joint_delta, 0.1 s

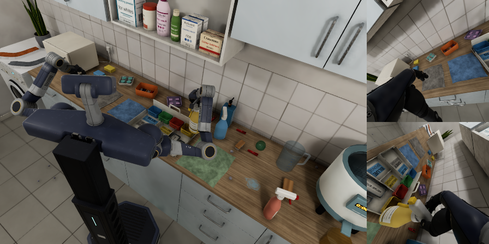R joints 59 74 -40 89 77 -95 -49, 530 -342 302, 34 -22 -91, 52 85 -1, 19, tips 16 30 124, 23 63 125, 6 63 125, -11 43 56, -22 42 51. L joints 77 88 -47 100 81 -98 18, 444 380 342, 0 0 -100, -100 0 0, 96, tips 15 12 123, 24 -105 124, 6 -106 125, -10 -40 66, -21 -38 60. Torso joints 635. Base. Camera -545 -487 1197, 70 14 -70, 26 -96 7

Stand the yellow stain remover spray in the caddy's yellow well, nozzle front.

R449506497455528508435486t501520493i499488496m500490496r500500500l501500501 L501499500501500500500500t500500500i500500500m500500500r500500500l500500500 B500500500
